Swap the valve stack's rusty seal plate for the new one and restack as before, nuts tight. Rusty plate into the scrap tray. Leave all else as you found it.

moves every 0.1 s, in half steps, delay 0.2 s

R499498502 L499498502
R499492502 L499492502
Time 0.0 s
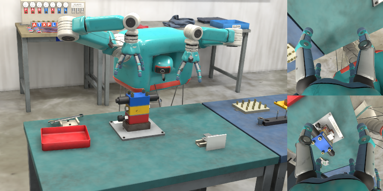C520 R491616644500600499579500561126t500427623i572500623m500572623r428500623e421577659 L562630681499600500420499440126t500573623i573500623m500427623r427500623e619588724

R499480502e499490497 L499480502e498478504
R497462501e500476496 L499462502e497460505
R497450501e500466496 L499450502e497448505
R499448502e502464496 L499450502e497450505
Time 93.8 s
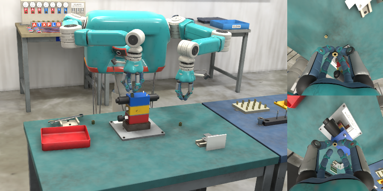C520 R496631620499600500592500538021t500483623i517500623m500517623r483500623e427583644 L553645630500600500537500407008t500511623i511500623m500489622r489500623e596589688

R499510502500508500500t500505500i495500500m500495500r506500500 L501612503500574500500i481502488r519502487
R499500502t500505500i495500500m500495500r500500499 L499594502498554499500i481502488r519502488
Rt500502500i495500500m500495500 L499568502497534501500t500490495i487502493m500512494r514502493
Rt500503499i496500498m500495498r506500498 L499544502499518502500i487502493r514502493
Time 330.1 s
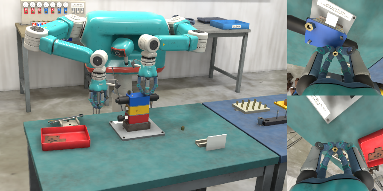C520 R457651631500600500416500446008t500489623i510500623m500510623r489500622e388584649 L509634625500600500522500598008t500512622i511500623m500490623r490500623e565585671

R481414418500494500500 L503496504504622500500
R483418423 L503496504504622500500e498490499
R488434441499496502500 L503496504502622501500
R491452458 L503496504502622501500i481499488r519499488
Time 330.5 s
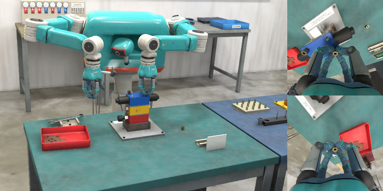C520 R453633613500600501418501443008t500489623i510500623m500510623r489500622e389576648 L509634625500600500590500544008t500511622i511500623m500490623r490500623e565585671

R494474480i482499488r519499488 L504496502502622501500i481499488r519499488
R498488495498500499500 L504496502502622501500i481498488r519498488
L504496502502622501500i481498488r519498488
Ri482499489r519499488 L504496502503622499500i481498488r519498488e498494499
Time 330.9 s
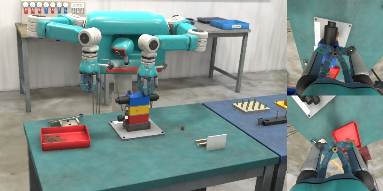C520 R452627607500600500419500442008t500489623i511500623m500510623r489500622e392574648 L509634625500600500590500457008t500511622i511500623m500490623r489500623e565585671

L504496502503622499500i481498488r519498488
L502496501502622501500i481498488r519498488
Ri482499489m500480487r518499488 L502496501502622501500i481498488r519498488
Ri482499489r518499488 L502496501502622501500i481498488r519498488e502496501
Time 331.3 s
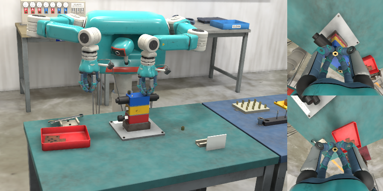C520 R452627607500600500419500442008t500489623i511500623m500510623r489500622e391574648 L509634625500600500522500403008t500511622i511500623m500490623r489500623e565584671

Ri482499489r518499488 L502496501502622501500i483498490m500516491r517498490
Ri482499489r518499489 L502496501502612501500t500490495i486498492m500513493r514498492
L502496501502572501500t500497499i495499498m500504498r505499498
L500494500500520500500t500501500i501500500m500499500r499500500
